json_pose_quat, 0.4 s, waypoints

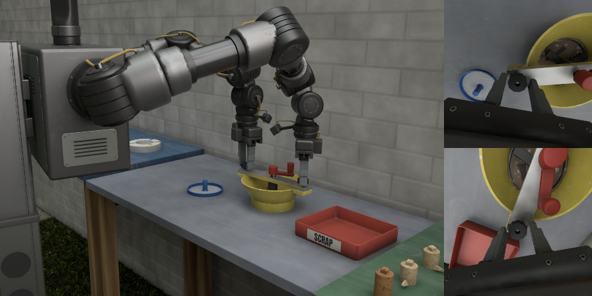R 619 -184 104, 0 0 -100, 66 75 0, 39. L 563 23 104, 0 0 -100, -6 -100 0, 40. Base. Camera -201 -1178 508, 48 84 -24, 87 -49 0
{"right": {"position": [0.619, -0.184, 0.104], "rotation": [0.000, 0.352, 0.936, 0.001], "gripper": 0.039}, "left": {"position": [0.563, 0.023, 0.104], "rotation": [0.001, 1.000, -0.030, 0.001], "gripper": 0.040}, "base": [0.000, 0.000, 0.000]}

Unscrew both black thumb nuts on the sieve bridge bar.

{"right": {"position": [0.618, -0.184, 0.103], "rotation": [0.000, 0.727, 0.687, 0.001]}, "left": {"position": [0.563, 0.023, 0.103], "rotation": [0.001, 0.886, -0.464, 0.001]}, "base": [0.001, 0.000, 0.001]}
